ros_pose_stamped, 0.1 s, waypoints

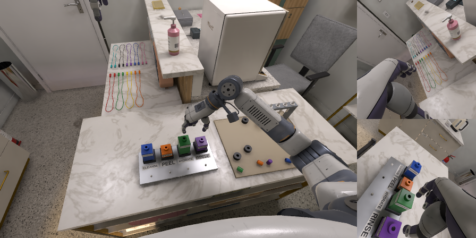R 470 -153 169, 0 -1 -100, 9 100 -1, 43, tips 15 8 124, 15 88 126, 6 44 74, -10 40 66, -21 39 60. L 620 82 560, 0 0 -100, -100 0 0, 96, tips 15 12 123, 21 -106 124, 4 -106 125, -13 -107 122, -28 -104 102. Base. Camera 125 -14 687, 62 -13 -77, -20 -98 0
right_pose: {position: {x: 0.4699, y: -0.1529, z: 0.1692}, orientation: {x: -0.047, y: -0.999, z: 0.006, w: 0.000}}
right_gripper: {position: 0.0432}
right_thumb: {thumb_x: 0.0150, thumb_y: 0.0078, thumb_z: 0.1244}
right_index: {index_x: 0.0154, index_y: 0.0881, index_z: 0.1255}
right_middle: {middle_x: 0.0062, middle_y: 0.0439, middle_z: 0.0740}
right_ring: {ring_x: -0.0100, ring_y: 0.0404, ring_z: 0.0659}
right_little: {little_x: -0.0212, little_y: 0.0389, little_z: 0.0596}
left_pose: {position: {x: 0.6200, y: 0.0817, z: 0.5595}, orientation: {x: 0.707, y: -0.707, z: 0.000, w: 0.001}}
left_gripper: {position: 0.0960}
left_thumb: {thumb_x: 0.0151, thumb_y: 0.0120, thumb_z: 0.1231}
left_index: {index_x: 0.0211, index_y: -0.1057, index_z: 0.1242}
left_middle: {middle_x: 0.0040, middle_y: -0.1062, middle_z: 0.1253}
left_ring: {ring_x: -0.0125, ring_y: -0.1069, ring_z: 0.1215}
left_little: {little_x: -0.0281, little_y: -0.1044, little_z: 0.1022}
base: {forward: 0.0000, left: 0.0000, turn_left: 0.000}

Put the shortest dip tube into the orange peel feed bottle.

right_pose: {position: {x: 0.4759, y: -0.1848, z: 0.1751}, orientation: {x: -0.091, y: -0.996, z: 0.006, w: 0.003}}
right_gripper: {position: 0.0301}
right_thumb: {thumb_x: 0.0151, thumb_y: 0.0182, thumb_z: 0.1243}
right_index: {index_x: 0.0154, index_y: 0.0781, index_z: 0.1255}
right_middle: {middle_x: 0.0062, middle_y: 0.0439, middle_z: 0.0739}
right_ring: {ring_x: -0.0102, ring_y: 0.0405, ring_z: 0.0648}
right_little: {little_x: -0.0209, little_y: 0.0388, little_z: 0.0597}
left_pose: {position: {x: 0.6194, y: 0.0800, z: 0.5599}, orientation: {x: 0.707, y: -0.707, z: 0.000, w: 0.000}}
base: {forward: 0.0001, left: -0.0006, turn_left: 0.000}
